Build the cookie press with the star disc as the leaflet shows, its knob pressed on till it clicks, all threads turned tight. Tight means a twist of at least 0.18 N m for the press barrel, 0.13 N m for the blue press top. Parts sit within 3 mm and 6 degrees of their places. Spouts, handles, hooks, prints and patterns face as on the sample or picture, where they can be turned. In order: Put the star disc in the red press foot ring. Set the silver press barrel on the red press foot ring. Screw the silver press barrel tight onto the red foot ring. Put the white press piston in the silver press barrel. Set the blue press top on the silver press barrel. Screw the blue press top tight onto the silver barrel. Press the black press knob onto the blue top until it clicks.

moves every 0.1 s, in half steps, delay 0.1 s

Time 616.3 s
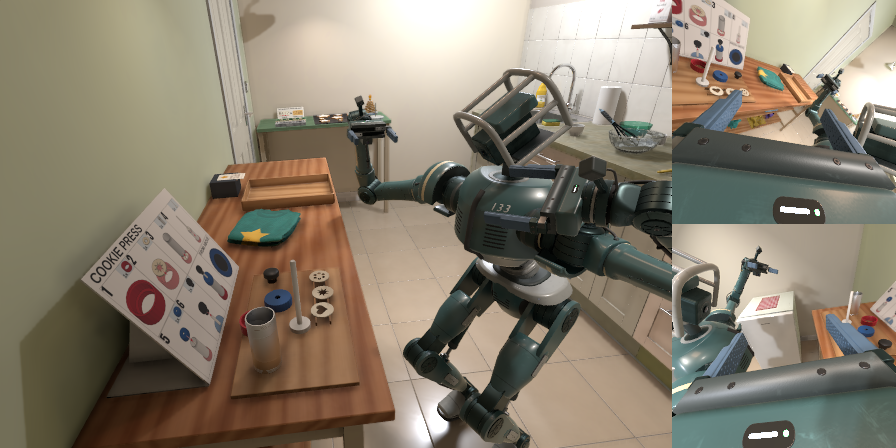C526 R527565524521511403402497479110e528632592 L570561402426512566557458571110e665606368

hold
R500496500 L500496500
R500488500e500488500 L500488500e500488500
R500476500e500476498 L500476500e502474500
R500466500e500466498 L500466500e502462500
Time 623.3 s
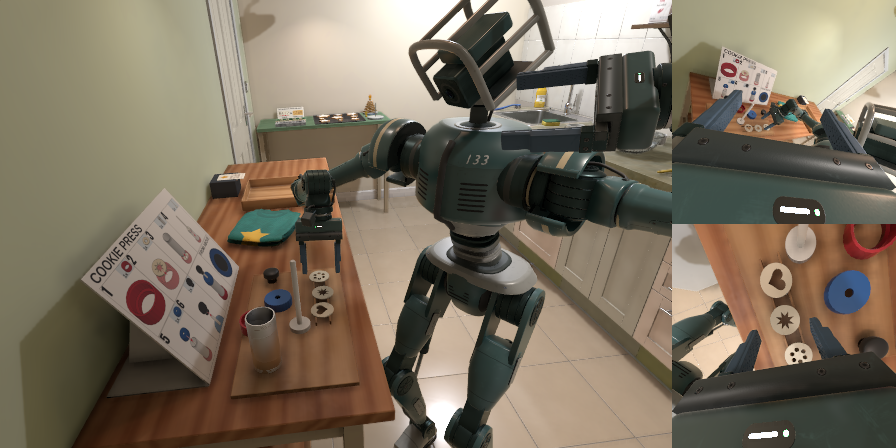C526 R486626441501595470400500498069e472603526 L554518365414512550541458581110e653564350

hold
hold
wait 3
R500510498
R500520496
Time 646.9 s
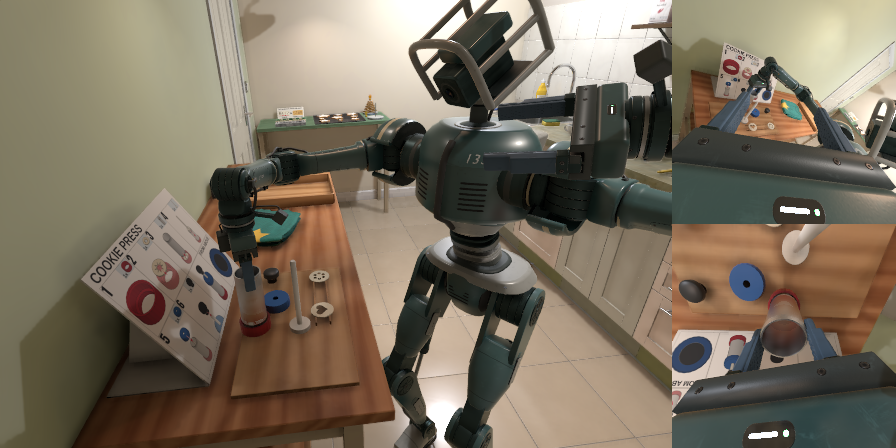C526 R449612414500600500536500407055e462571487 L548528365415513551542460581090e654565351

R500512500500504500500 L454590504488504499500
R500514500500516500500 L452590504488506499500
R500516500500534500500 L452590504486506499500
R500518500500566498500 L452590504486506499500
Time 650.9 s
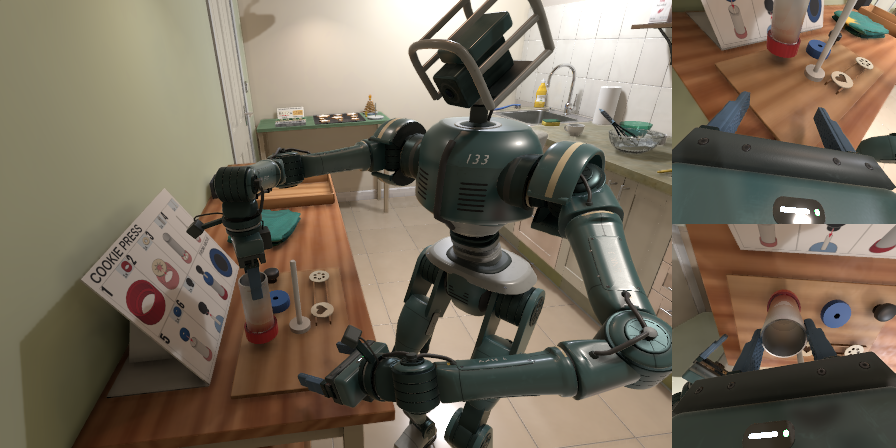C526 R456607401500600500453500589055e466569475 L488632376433542561567500574090e599598346

R518498477500402500500
R518498479498402502500
R517498481498402502500
R517498483500404502500
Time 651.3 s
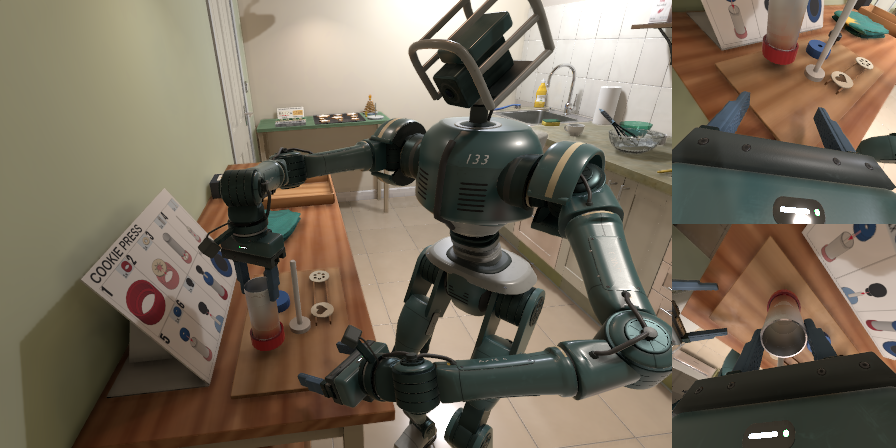C526 R460607396500600500406500533055e468567470 L488632376433542561567500574090e599598346

R519498481500402500500
R521500482500402500500
R523500482500400502500
R523500484500402502500
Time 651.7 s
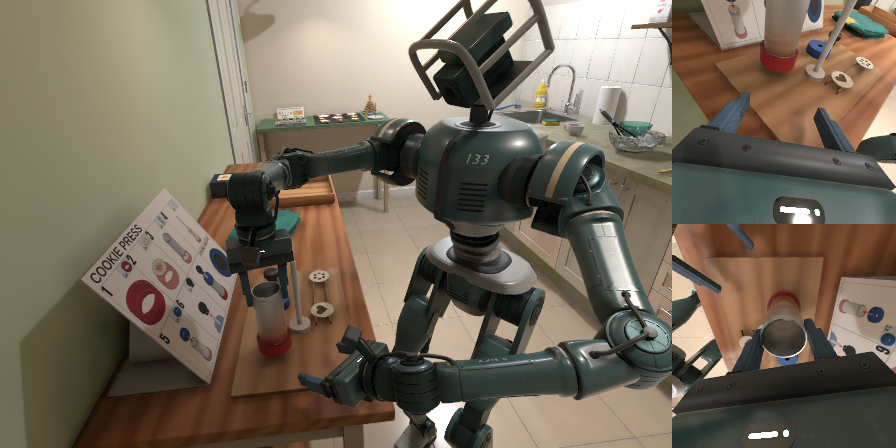C526 R464607392500600500409500459055e470566466 L488632376433542561567500574090e599598346

R523500484500402500500
R525502484500402500500
R527502486500404500500
R529502484500404500500
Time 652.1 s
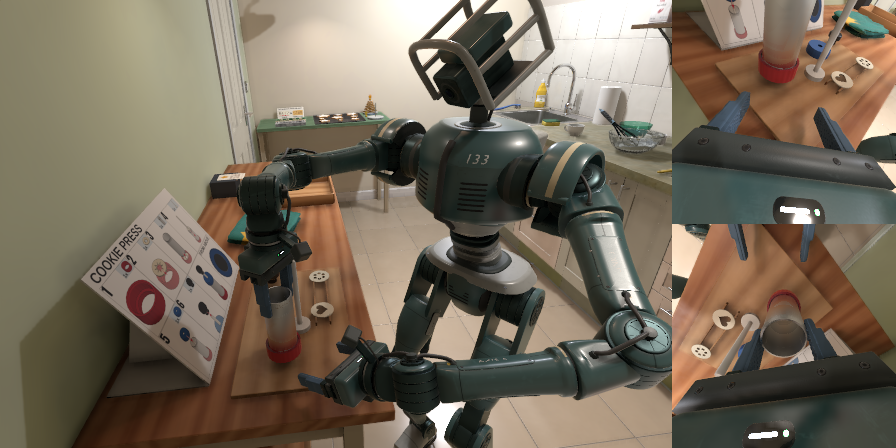C526 R469607388500600500461500408055e472566463 L488632376433542561567500574090e599598346

R531504484498402502500
R533508484498406502500
R535512487500418500500
R531512488502434500500
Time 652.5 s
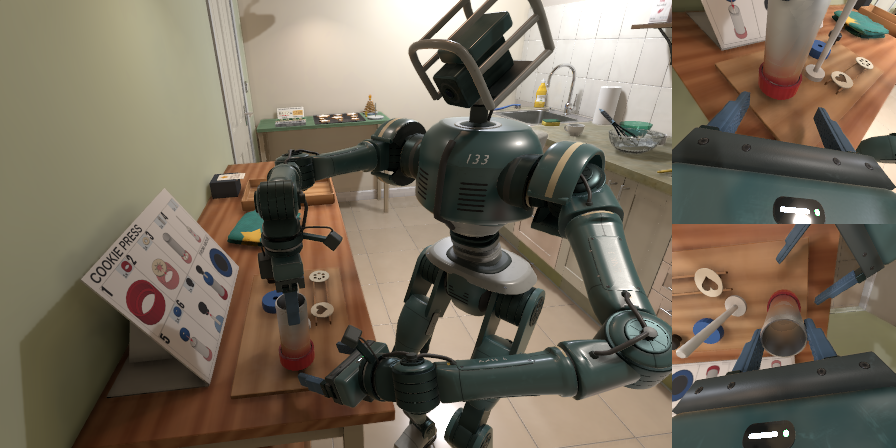C526 R477609384500600500532500405055e474566460 L488632376433542561567500574090e599598346

R519514493500458500500
R508518497500478500500
R502518500500492500500
R500516500500498500500
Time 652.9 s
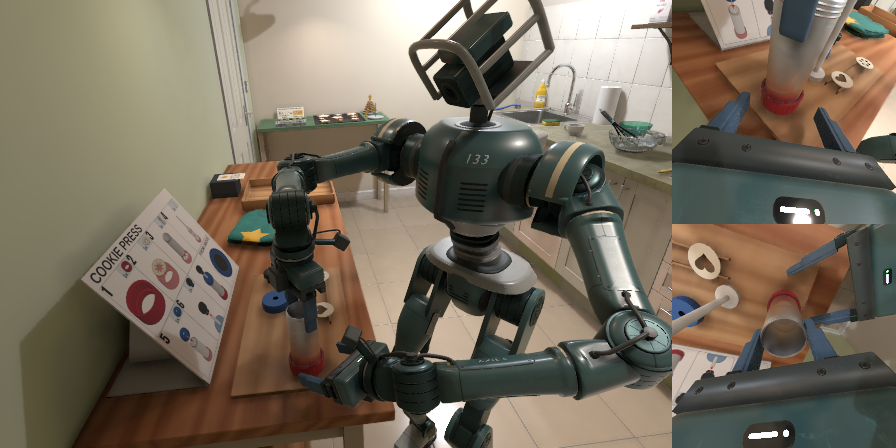C526 R480613383500600500557500418055e475567458 L488632376433542561567500574090e599598346

R500508500
hold
hold
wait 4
L492504505
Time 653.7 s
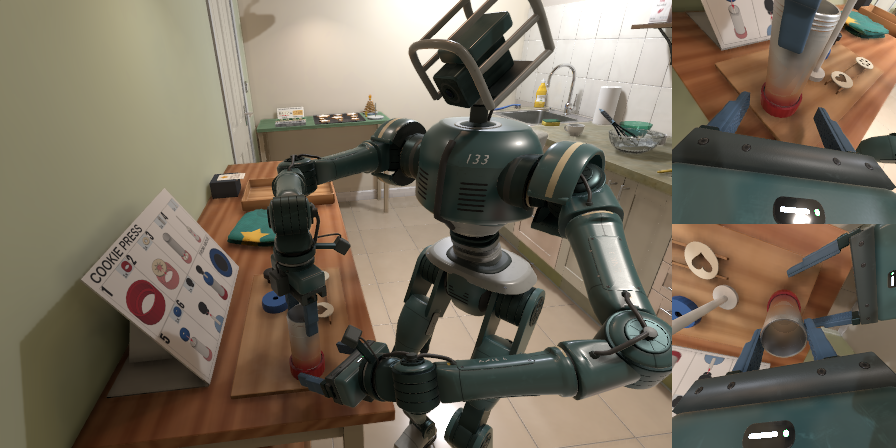C526 R480614383500600500557500418055e475568458 L488632376433542561567500574090e599598346

L485510509
L479514514
L475516518498500500500
L475516518
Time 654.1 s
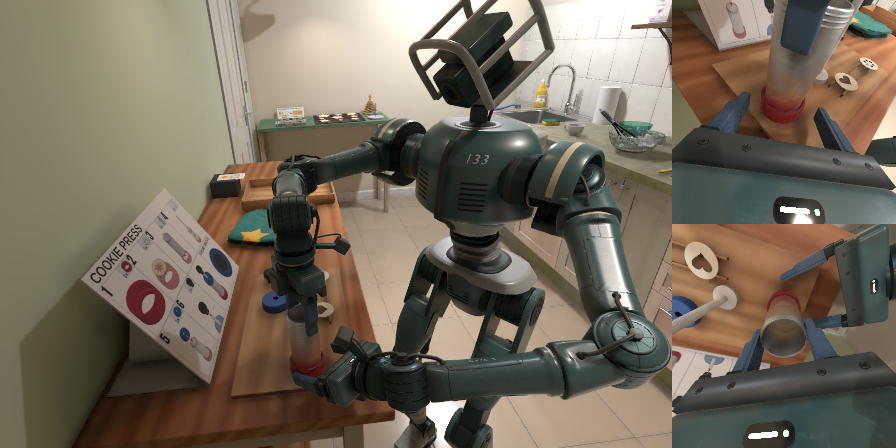C526 R480614383500600500557500418055e475568458 L484635378433542561567500574090e596599347

L477514516
L483512515
L489508511
hold
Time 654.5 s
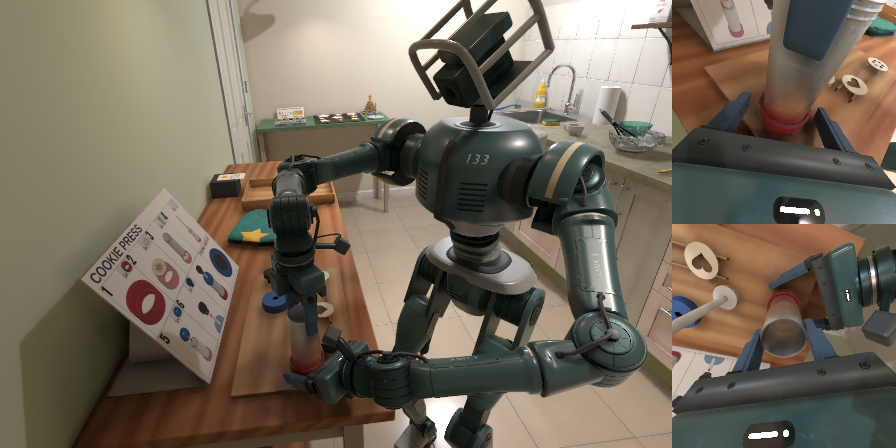C526 R480614383500600500557500418055e475568458 L480638382433543560567500574090e591601349

hold
L500500500
hold
L500500500500500500460
L500500498500500500460
L500500498500500500460
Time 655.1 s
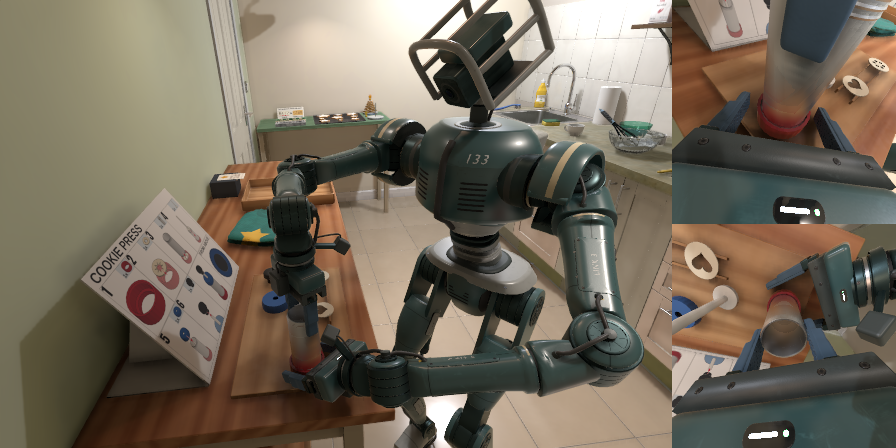C526 R480614383500600500557500418055e475568458 L480638382433543560567500574090e590601349

L500500500500500500460
L500500500500500500460
L500500500500500500490
R500502500500502500500 L500500500500500500490
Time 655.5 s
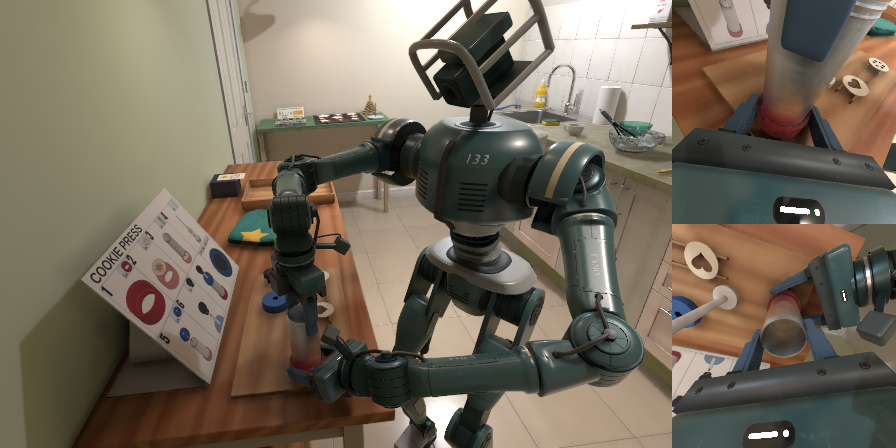C526 R480614383500600500557500418055e475568458 L480638382433543560567500574067e590601349

R500502500500516500500 L500500500500500500490
R500502500500536500500
R500502500500566500500
R500502500500592498500
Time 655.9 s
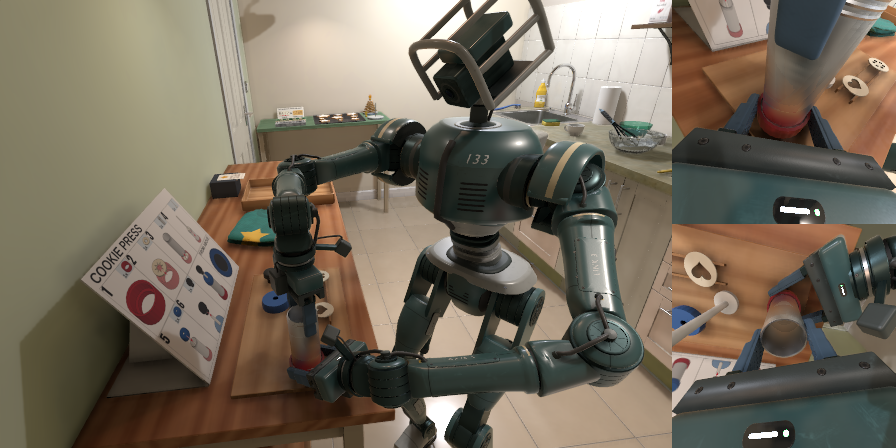C526 R480614383500600500546500411055e475568458 L480638382433543560567500574067e590601349

R500502500500604498500
R500502500500608498500e500510500
R500502500500608498500
R500502500500608498500
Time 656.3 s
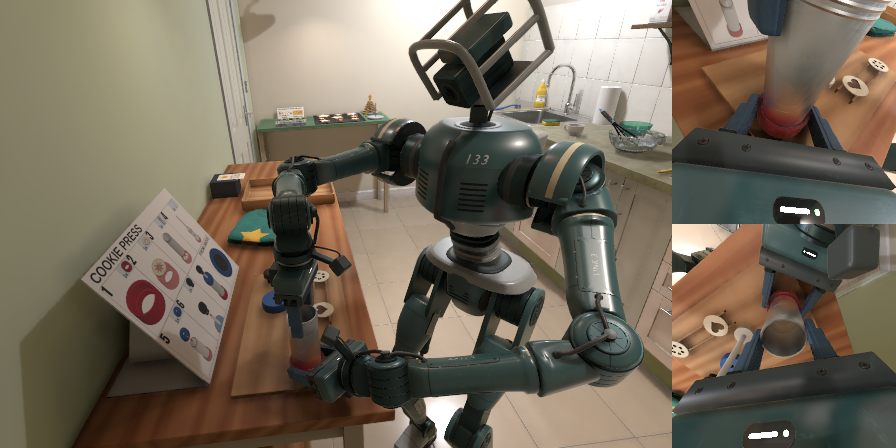C526 R480614383500600500472500404055e475569458 L480638382433543560567500574067e590601349

R500502500500606498500
R500502500500606498500
R500502500500608498500
R500502500500608498500
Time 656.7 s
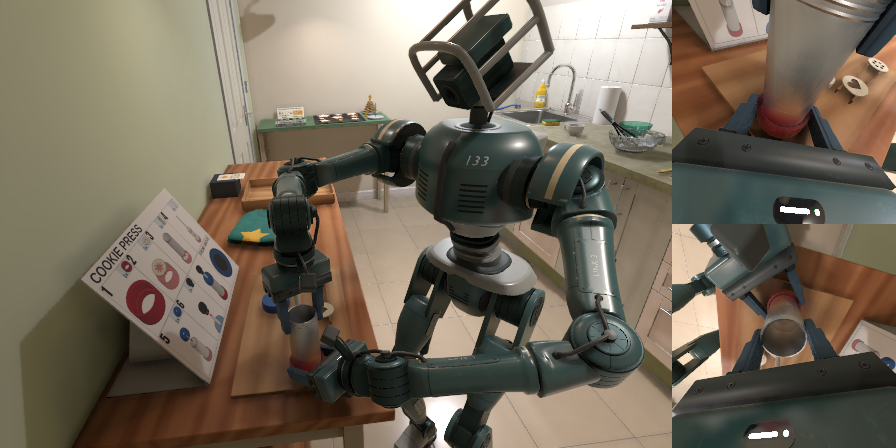C526 R480614383500600500407500464055e475570458 L480638382433543560567500574067e590601349

R500502500500608498500
R500502500500608498500e502512496
R500502500500606498500
R500502500500606498500
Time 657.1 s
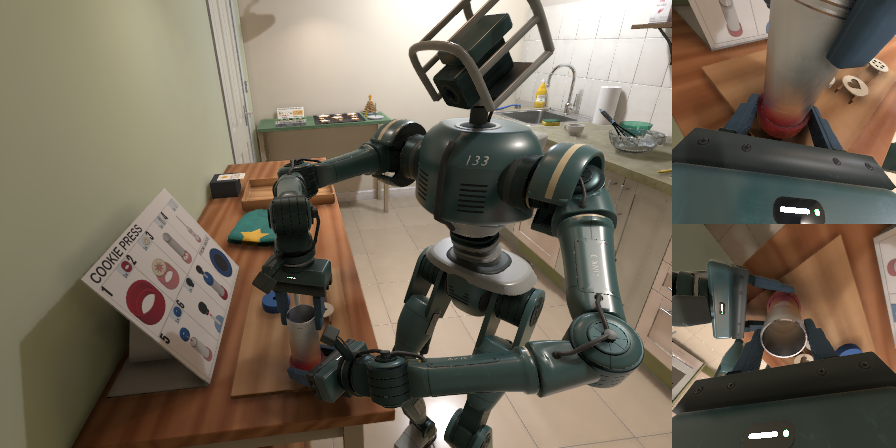C526 R480615383500600500406499535055e475572457 L480638382433543560567500574067e590601349

R500502498500606498500
R500502498500608498500
R500502500498608498500
R500502500498608498500
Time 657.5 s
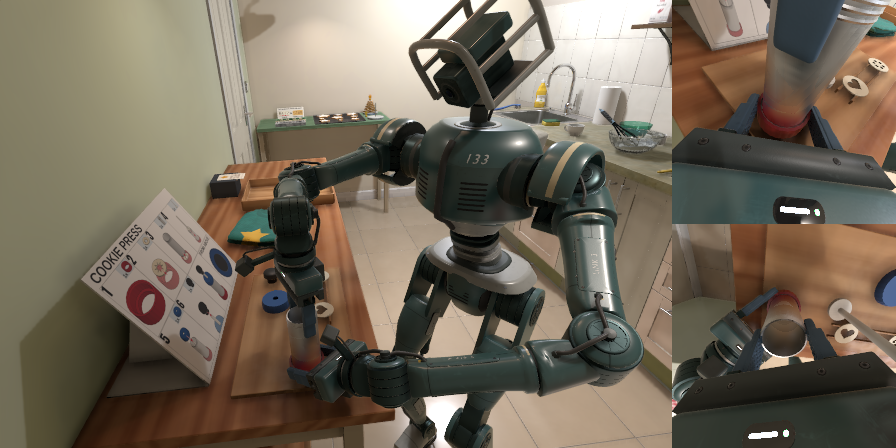C526 R480615383499600501462499592055e476573457 L480638382433543560567500574067e590601349

R498502498498608498500
R500502498498602498500
R500502498498578498500
R498502498498548498500
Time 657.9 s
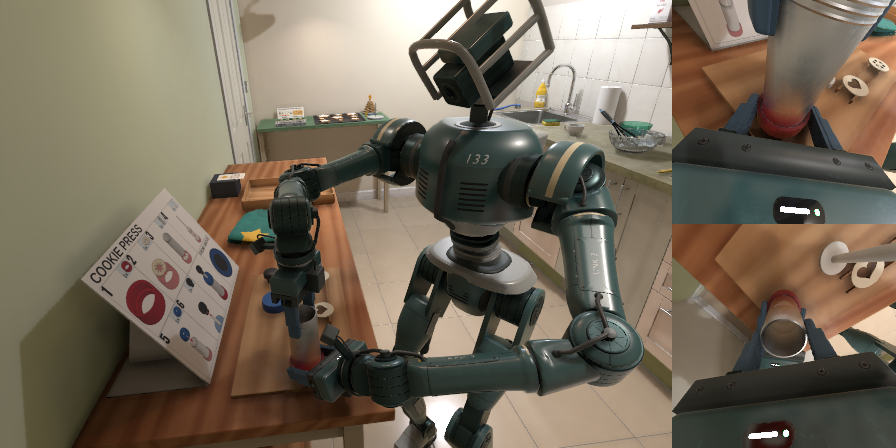C526 R480615383499600501541500591055e476574457 L480638382433543560567500574067e590601349

R498502498498524498500
hold
R500500500498500500500
hold
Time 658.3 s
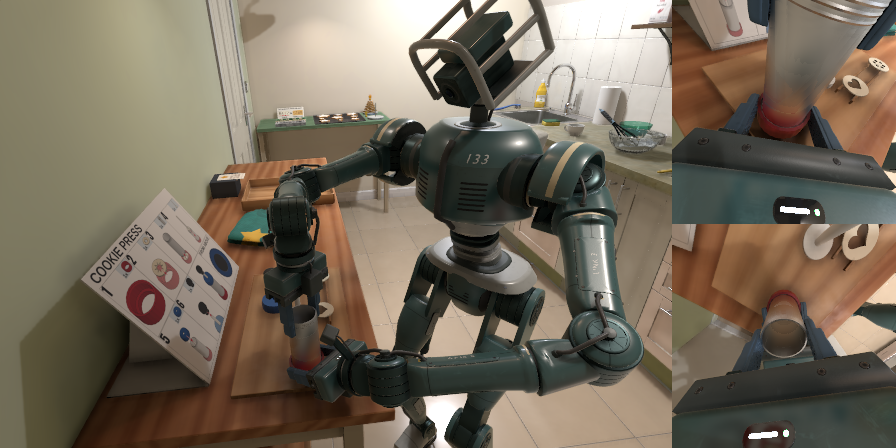C526 R480615383500600501561499580055e476574457 L480638382433543560567500574067e590600349

hold
R498502498498500500511
hold
hold
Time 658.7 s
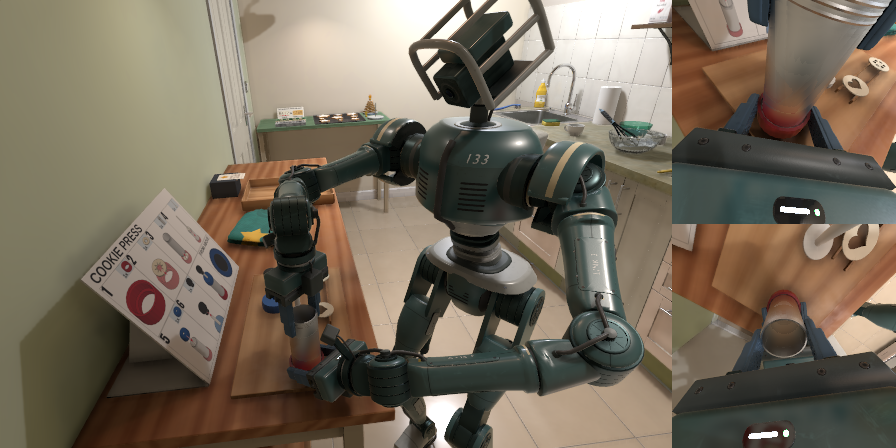C526 R480615383500600500561500580055e476574457 L480638382433543560567500574067e590601349

hold
R502500500500492500500
R502500500500454500500
R500500500500416500500
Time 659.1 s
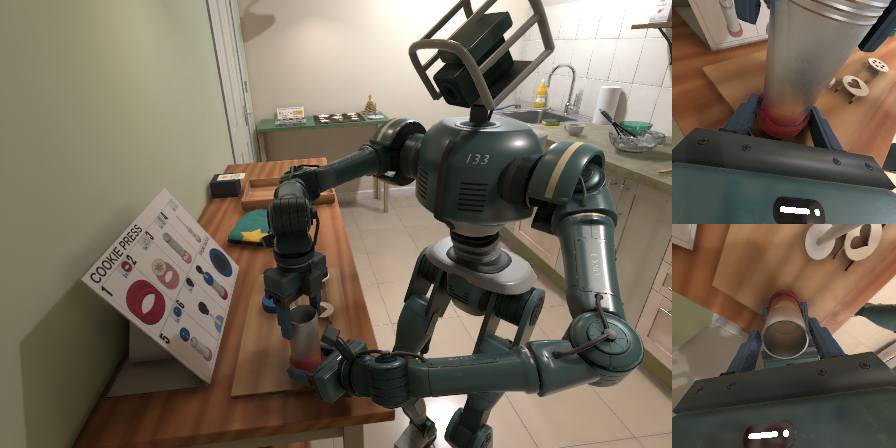C526 R480615383500600500559500581066e476575457 L480638382433543560567500574067e590601349

R500498500500400500500
R500500500500396500500
R500500500500394502500
R500500500498396502500
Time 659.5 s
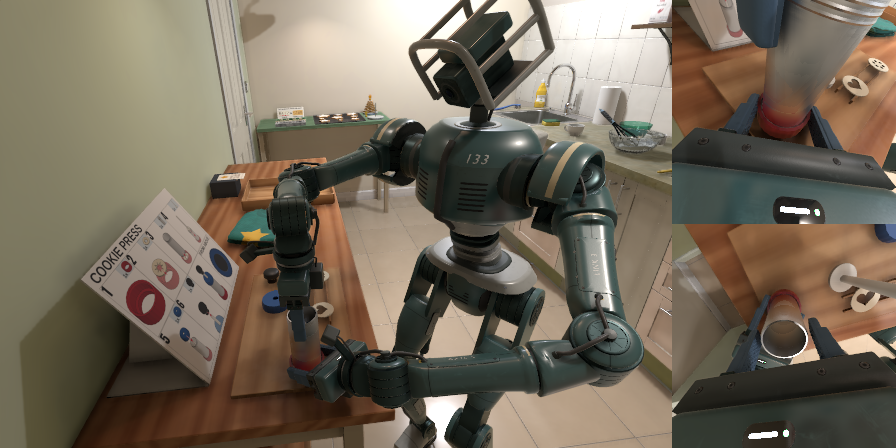C526 R480615383500600500492500600066e475573457 L480638382433543560567500574067e590601349

R500500500498396500500
R500500500500396500500
R500500500500396502500
R500500500500396502500e500500502
